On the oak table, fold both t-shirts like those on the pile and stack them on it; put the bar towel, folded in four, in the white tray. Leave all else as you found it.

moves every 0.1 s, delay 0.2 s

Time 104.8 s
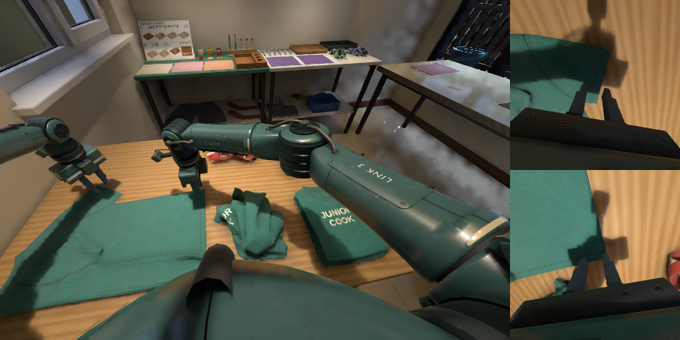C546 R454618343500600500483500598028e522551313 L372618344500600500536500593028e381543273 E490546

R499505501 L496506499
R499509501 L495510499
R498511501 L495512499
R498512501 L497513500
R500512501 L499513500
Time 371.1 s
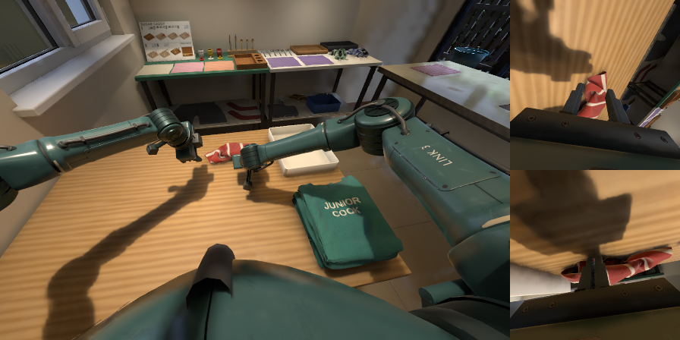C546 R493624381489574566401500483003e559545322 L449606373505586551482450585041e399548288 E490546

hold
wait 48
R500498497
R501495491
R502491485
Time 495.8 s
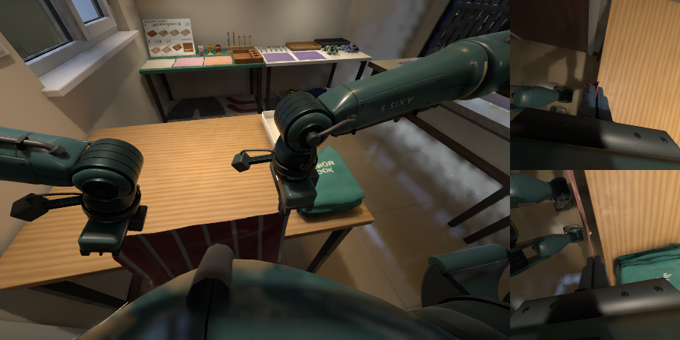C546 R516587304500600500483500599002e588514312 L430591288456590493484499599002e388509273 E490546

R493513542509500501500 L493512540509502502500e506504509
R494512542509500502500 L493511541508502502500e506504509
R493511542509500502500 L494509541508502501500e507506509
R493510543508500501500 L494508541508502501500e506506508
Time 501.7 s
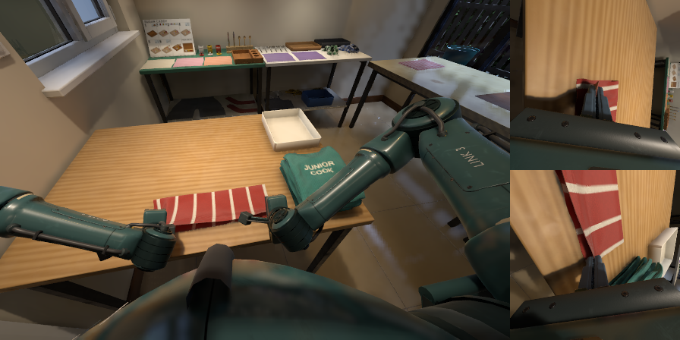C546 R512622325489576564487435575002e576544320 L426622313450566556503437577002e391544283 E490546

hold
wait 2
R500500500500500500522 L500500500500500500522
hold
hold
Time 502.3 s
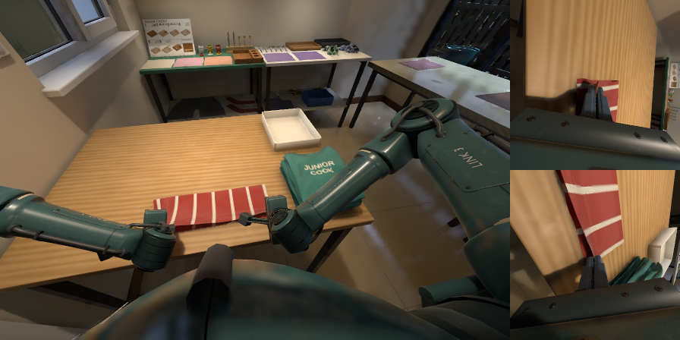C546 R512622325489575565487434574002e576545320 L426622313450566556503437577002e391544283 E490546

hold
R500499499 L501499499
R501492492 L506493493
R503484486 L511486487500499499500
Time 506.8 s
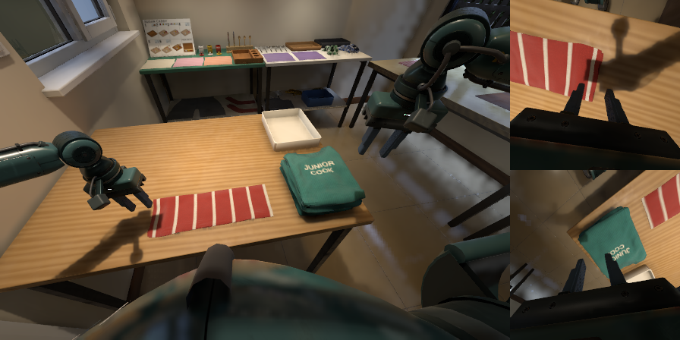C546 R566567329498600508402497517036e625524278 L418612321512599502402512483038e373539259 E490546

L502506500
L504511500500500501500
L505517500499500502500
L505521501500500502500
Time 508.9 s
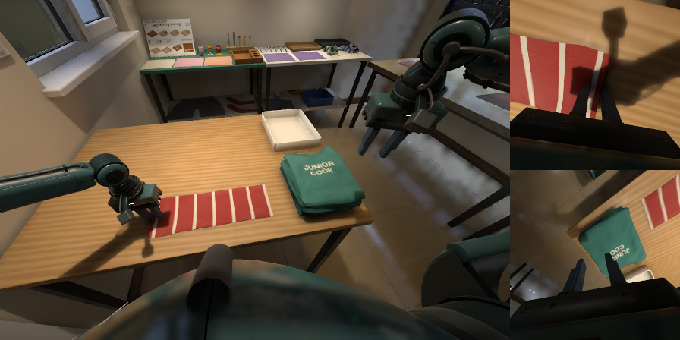C546 R566568329498600509402497517036e625523278 L422628322507600502402508483022e376546265 E490546

R499500500 L504502500500500499491
L503503500
L504503500
L504503499
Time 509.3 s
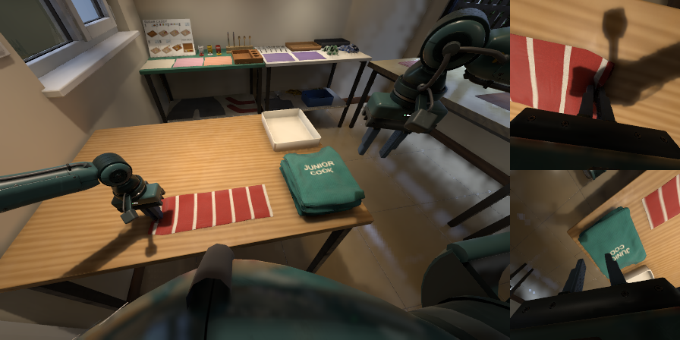C546 R566568329498600508402497517036e625523278 L424628322508600502402508483008e377546266 E490546

hold
L501503499
hold
hold
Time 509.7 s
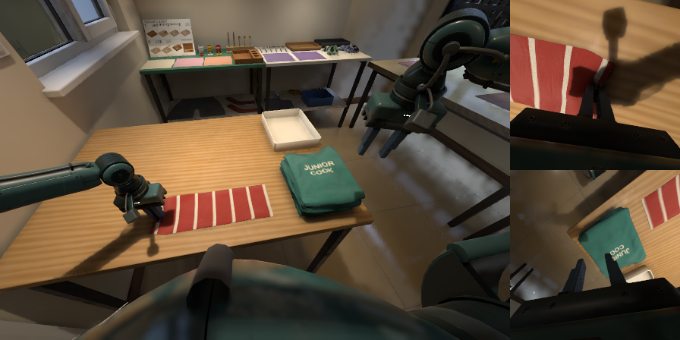C546 R566568329498600508402497517036e625523278 L425628323508600502402508483008e377546267 E490546

hold
L498498499500500498500
L495492499501500495500
R500500500 L491485499501500493495e491492486
L487480498501500492500
L485479498501500492500
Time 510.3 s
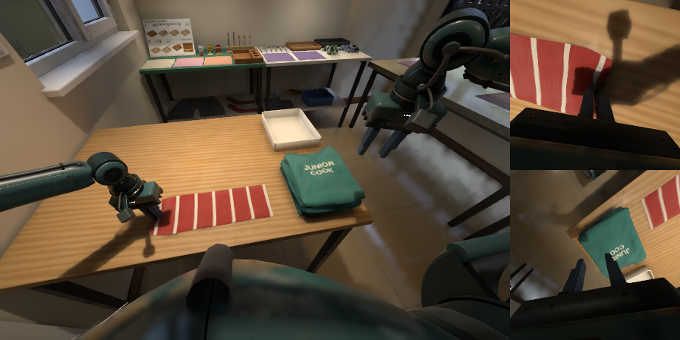C546 R566568329498600508402497517036e625523278 L424626322513599503402513483006e376546264 E490546

L485480497501500492500
L487478498501500493500
L491476499501501494500
L496476499
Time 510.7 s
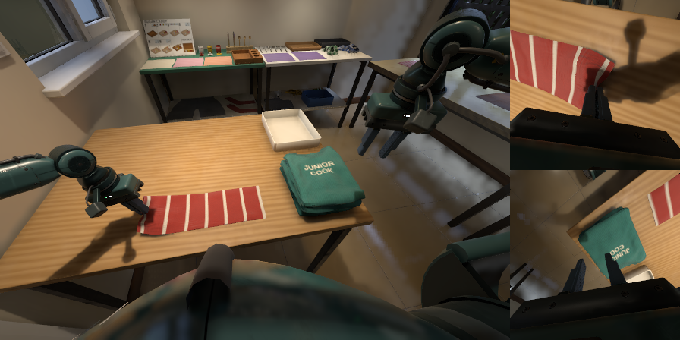C546 R566568329498600508402497517036e625523278 L417617321525597504405525483002e372543256 E490546

L500476500
L506477501500500502500
L510478502500499504500
L512483502499500504500
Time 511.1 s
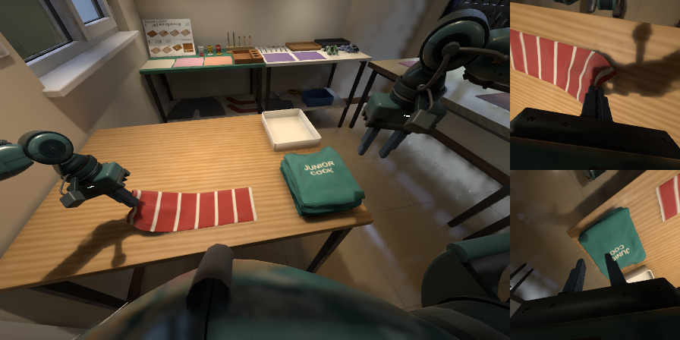C546 R566568329498600508402497517036e625523278 L416606321528596505406529484002e370540251 E490546

L511488501
L506494501
L502498500500500500500
hold
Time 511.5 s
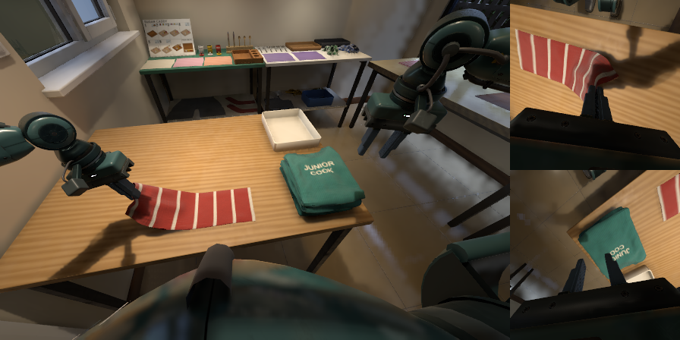C546 R566568329498600508402497517036e625523278 L421599322524597504404525484002e371537254 E490546

hold
L505497501500500503500
L512492502499500506500e506491513
L519488504498500509500e510487521
L524486505498500511500
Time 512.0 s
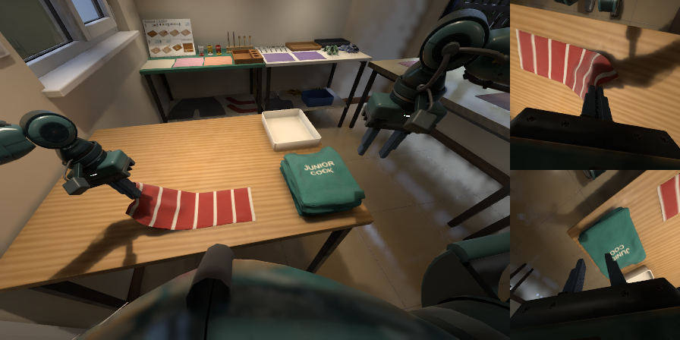C546 R566568329498600508402497517036e625523278 L422598322523597504404523484002e371537256 E490546

L526487504498500512500
L527490504498500511500
L528496505498500511500
L529499505498500511500
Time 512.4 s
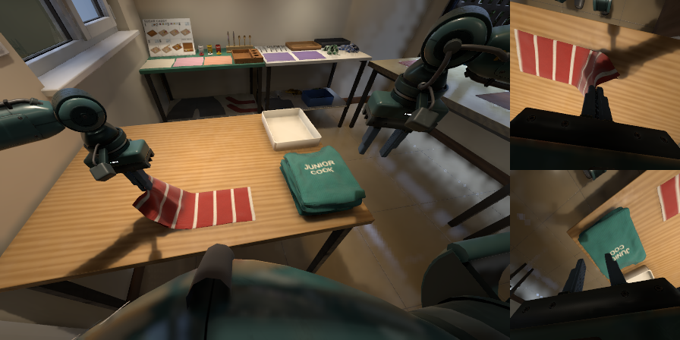C546 R566567329498600508402497517036e624523278 L431592324507600501402507483002e378531267 E490546

L529500505498500511500
L529500505499500511500
L530500505499500511500e538491529
L530500504498500511500
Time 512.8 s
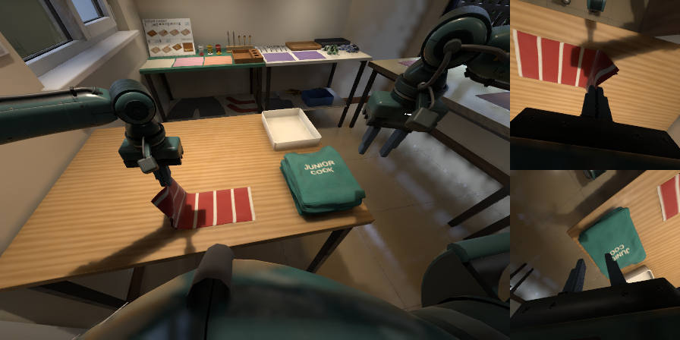C546 R566567329498600508402497517036e624523278 L444591326490599498402490483002e390527282 E490546

L529502504498500509500
L529506505499500507500
L529510505499500507500
L528514504499500507500
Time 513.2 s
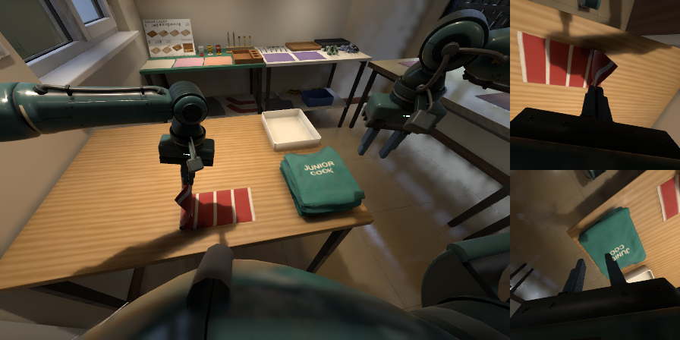C546 R566568329498600508402497517036e624523278 L457592328474597496405474484002e407526293 E490546

L527515504499500507500
L526516505499500506500
L525519505500500505500e538509508
L524521504500501504500e534510505
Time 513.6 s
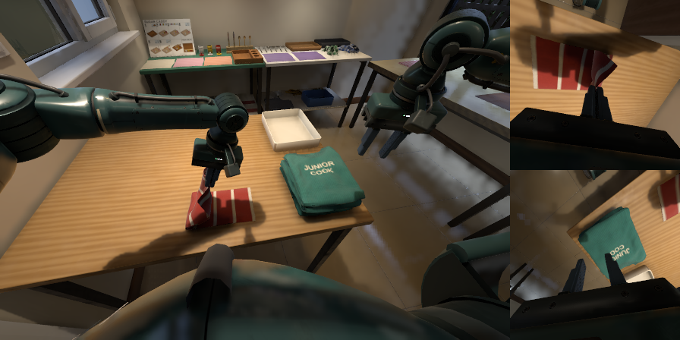C546 R566568329498600508402497517036e625523278 L469597330464593494408463484002e424529300 E490546

L523522503500501504500
L522523504499500504500
L520525504
L518525503500500502500
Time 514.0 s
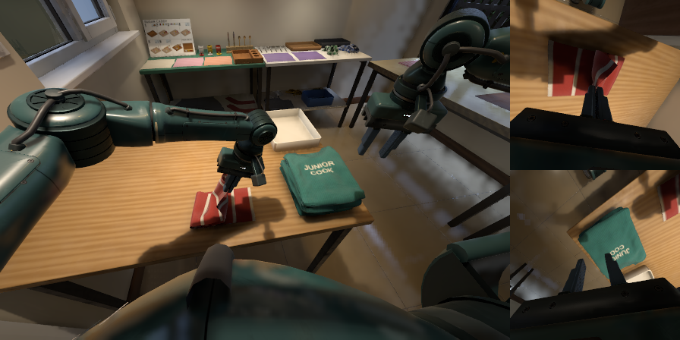C546 R566568329498600508402497517036e625523278 L480606332457590493411457485002e440534303 E490546

L514520502
L510515501
L505508501500500500500
hold
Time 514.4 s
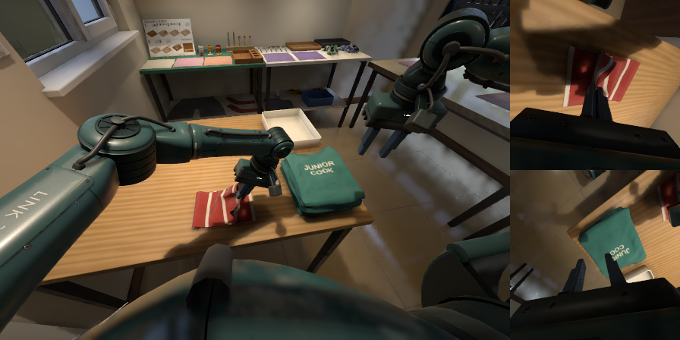C546 R566568329498600508402497517036e625523278 L488616333454588492413453485002e452543302 E490546

hold
hold
L501502501501499501500
L503504501501497501500
L505506501502496502500
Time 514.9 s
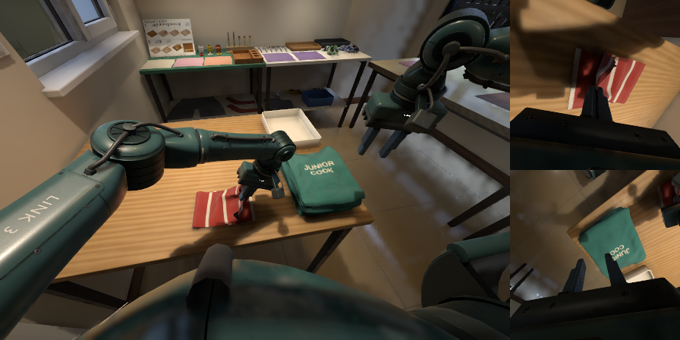C546 R566568329498600508402497517036e625523278 L489618334454588492413453485002e454544302 E490546

L506507501503495503500
L507508501503494503500
L507507501503494502500
L505506501502495502500
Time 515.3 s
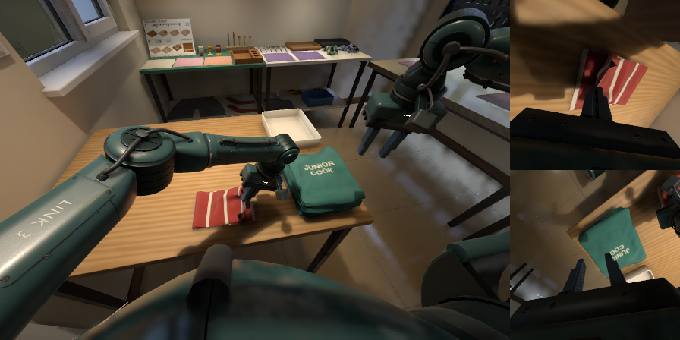C546 R566568329498600508402497517036e625523278 L491621334452587492415451478002e458547301 E490546

L504504501501497502500
L502502500501499501500
hold
hold
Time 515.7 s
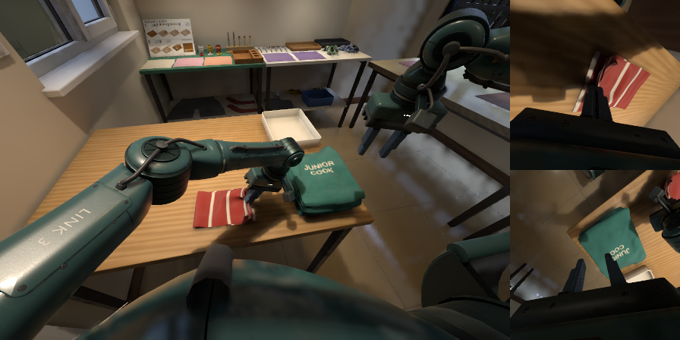C546 R566568329498600508402497517036e625523278 L494623335449586491419449471002e464550299 E490546

hold
hold
L500500500500500500518
hold
hold
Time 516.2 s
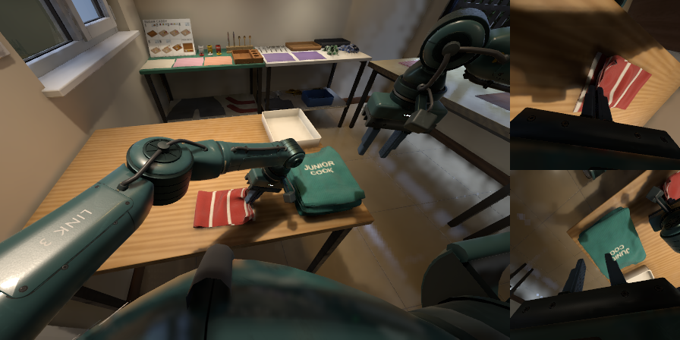C546 R566568329498600508402497517036e625523278 L494623335449586492419449471002e464550299 E490546

hold
L501500500
L504497501500500497500
L507493501501500494500
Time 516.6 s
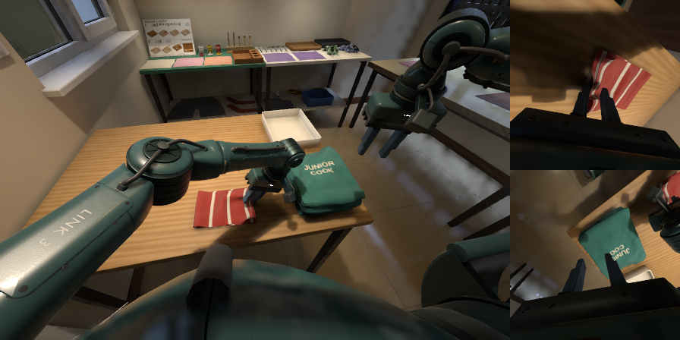C546 R566568329498600508402497517036e625523278 L494623335449586492419449471020e464550299 E490546

L508487501502500491500
L509482500502500489500
L507479500501500488500e476481506
L504479499501501489500
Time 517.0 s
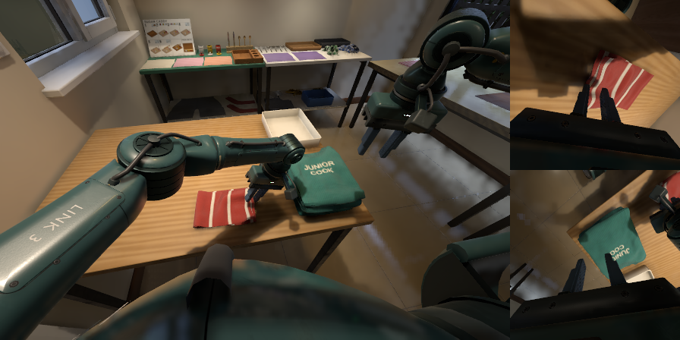C546 R566568329498600508402497517036e625523278 L496620335457590493415457470020e460547300 E490546

L501479498501502490500
L498479497501503491500
L495480496501503491500
L492481495500503492500
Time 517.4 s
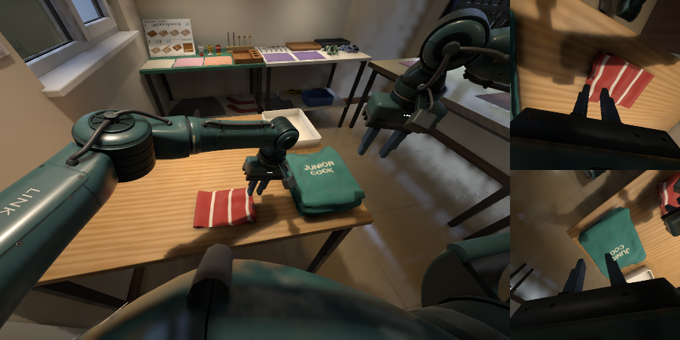C546 R566568329498600508402497517036e625523278 L498611335472596496409472471020e449540303 E490546

L492484496500502493500
L494489497500501495500
L497495498
hold
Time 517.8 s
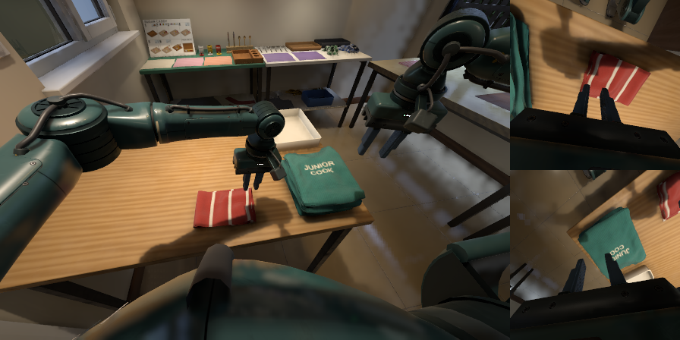C546 R566568329498600508402497517036e625523278 L495603333484599498405484474020e437535303 E490546

L500500500500500500500
hold
L498499499500500500503
R498500500 L491495496500501499500
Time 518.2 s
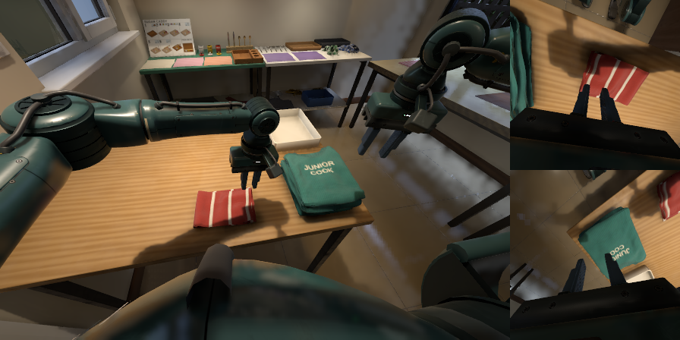C546 R566568329498600508402497517036e625523278 L495601332486599498404486475020e435535302 E490546

R494501500500499500500 L482489492500502497505e475490496
R488501500500497499500 L471482488500502496500
R483502500499496499500 L463478483501503495506
R479503500499495500500 L460478481501504495500
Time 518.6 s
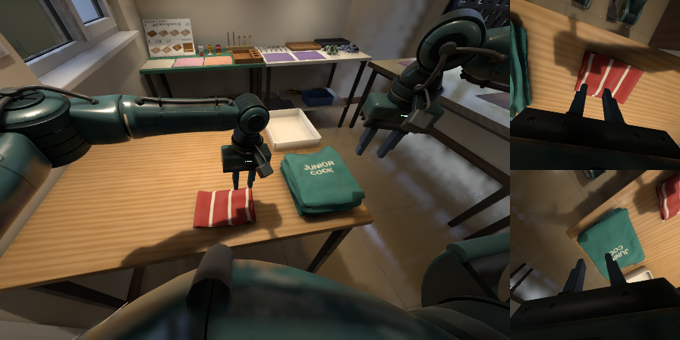C546 R564568329498600508401497516036e624523278 L489598330489599498403489477028e429533302 E490546

R476504500500495500500 L461480480500504495504
R473505500500496500500e484486518 L461483479500503495500
R470506500499496499500 L461485479500502496500
R465507501499495499500 L460488477e461493470
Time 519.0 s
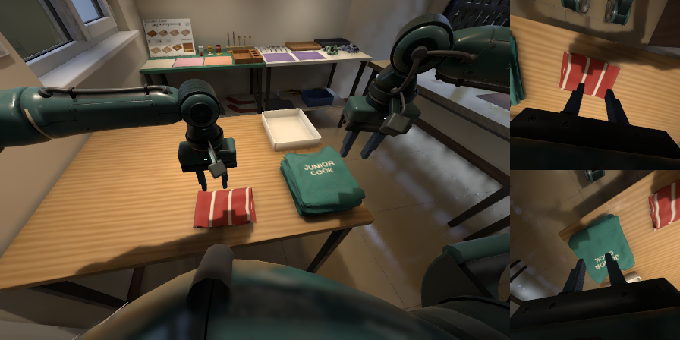C546 R555569329499600508400498509036e620519285 L472588321497600500402497482038e407528294 E490546

R459510501499495499500 L460490476
R453512501499495499500 L460491476
R449513501499495499500 L460492475
R447514501499495499500e452491531 L463493476
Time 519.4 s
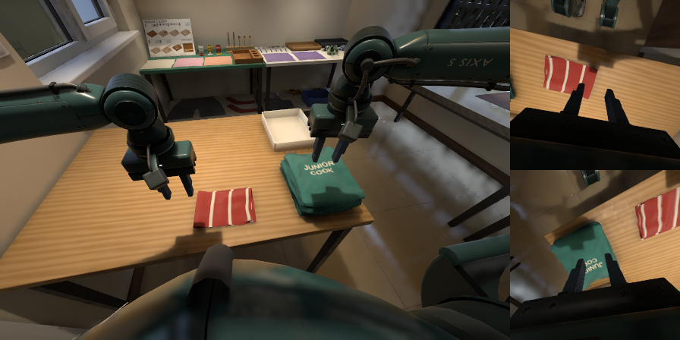C546 R539573329501600506400501502036e609513296 L455583311500600500401500483038e389526280 E490546

R447515501499495499500e448493528 L465494477
R449515501499495499500e448499525 L468496479
R450514501500496499500e449502521 L471497481
R451513500500497498500e448504517 L473498482
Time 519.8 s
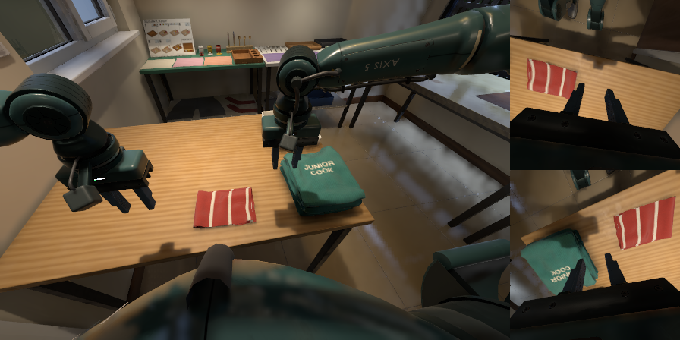C546 R516579330503600504400503494036e588509310 L439580300500600500401500483038e376527263 E490546

R451514500499497498500e448507513 L473498482
R451514500499496498500 L475498483
R452515499499496498500 L477499485
R454516499500497498500 L479499487
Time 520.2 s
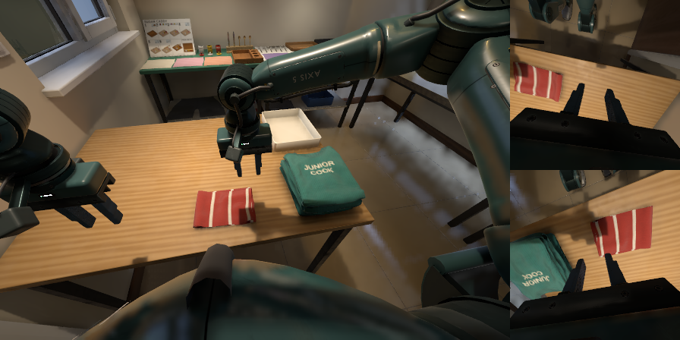C546 R494586330506600503401507489036e565511318 L426579292500600500401500483038e369529247 E490546

R456518499500497498503 L481500488
R458521499500497499500 L484500490
R460524498500498499504 L487500492
R464529498500499499500 L490500494
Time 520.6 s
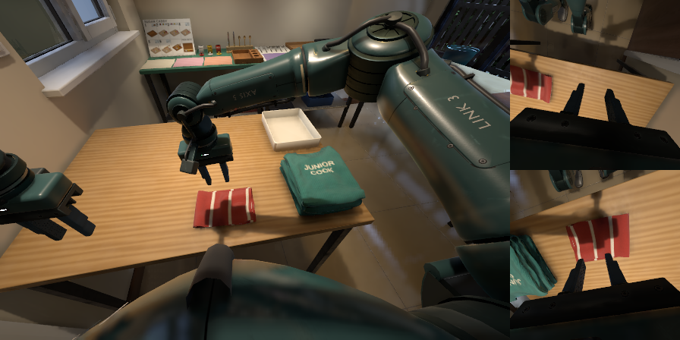C546 R474593329510599502402510484039e542517319 L418579286500600500401500483038e366532234 E490546

R467533498500500499500 L492500496
R474530499 L494500497
R483523499501500500500 L497500499
R492512500 L499500500
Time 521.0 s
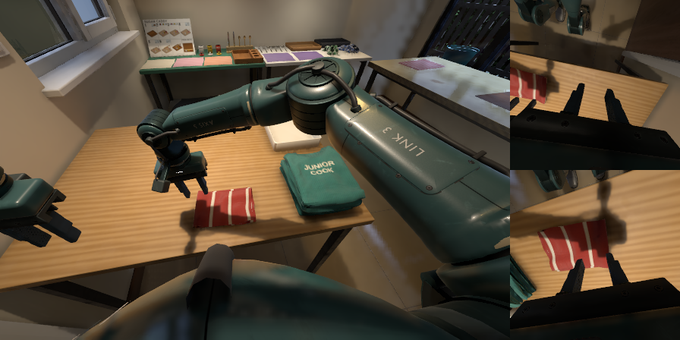C546 R458606328512599501402512483041e523529315 L413579284500600500401500483038e365533228 E490546

hold
hold
hold
R501505500500501500500
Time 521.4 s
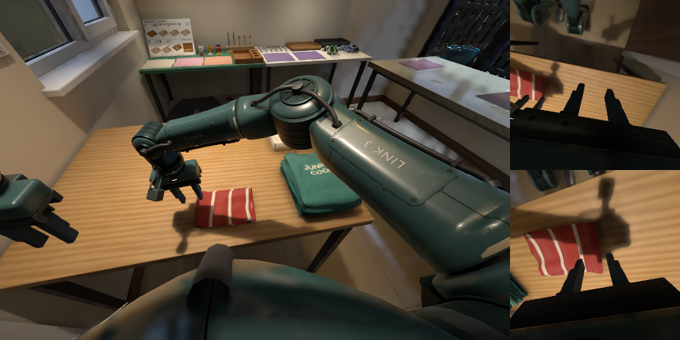C546 R455610328512599502402512483041e518534313 L413579284500600500401500483038e365534227 E490546

R501511500500502500500
R501518500501503500500
R501522500501503500500
R500524499500502500500
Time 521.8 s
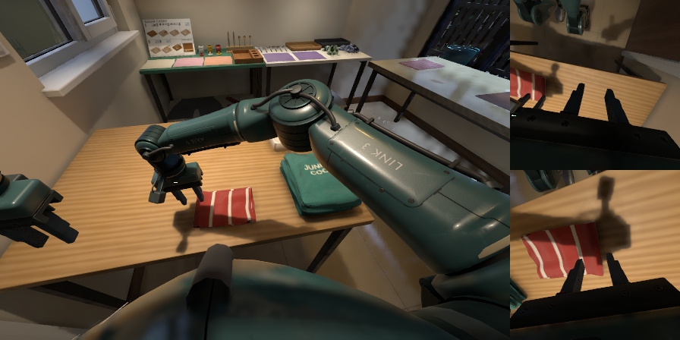C546 R455614328512599502402512485041e518535313 L413579284500600500401500483038e365534227 E490546

R501523500500501500500
R501519500
R501513500
R501507500
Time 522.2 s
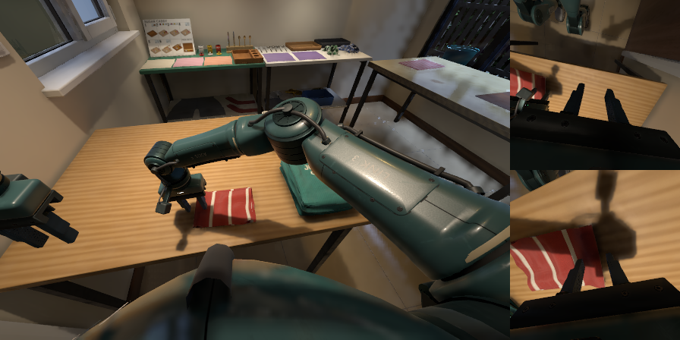C546 R455624328512599502401512488041e516541312 L413579284500600500401500483038e365534227 E490546

hold
hold
R501501501500500500496 L500500500
R502502501500500500491
R504502501
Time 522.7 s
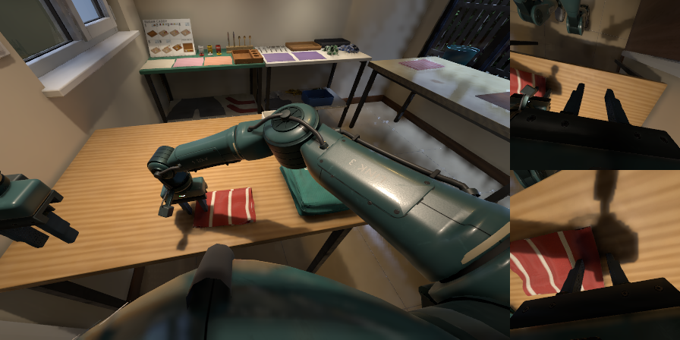C546 R455626328512599502401512488041e516543312 L413579284500600500401500483038e365534227 E490546

R505501501500500499494
R505501501
R504501501500500499494
R504501501
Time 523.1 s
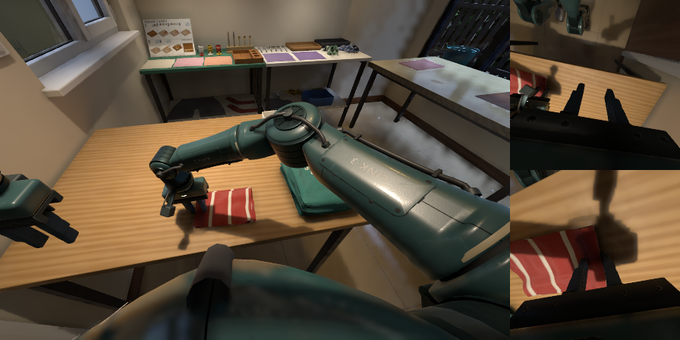C546 R456626328511599502401512488026e517543312 L413579284500600500401500483038e365534227 E490546

R504501500500500500495
R504501500
R503501501500500500492
R503500501500500500492
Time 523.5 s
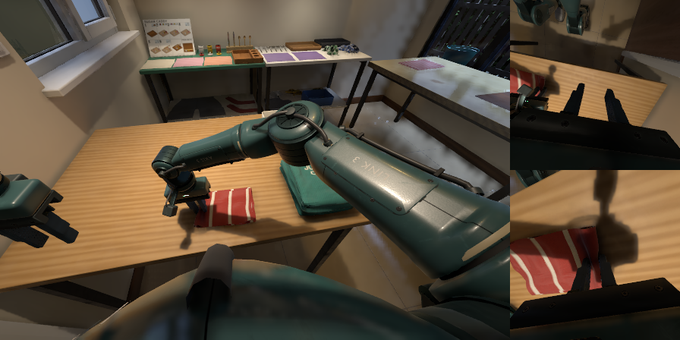C546 R458627329512599502401512488016e518543313 L413579284500600500401500483038e365534227 E490546

R503501500500500500495
R503502500500500500495
R504503500
hold
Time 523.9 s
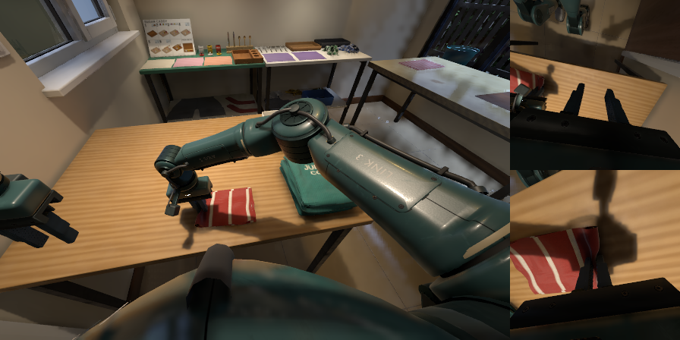C546 R459626329512599502401512488006e520542314 L413579284500600500401500483038e365534227 E490546

hold
R500501500500500500490
hold
hold
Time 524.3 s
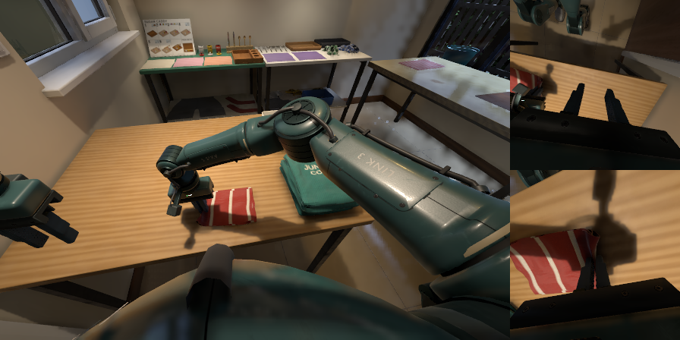C546 R460626329512599502401512488006e520542314 L413579284500600500401500483038e365534227 E490546

R501494501
R502486501
R504477501
R506471502
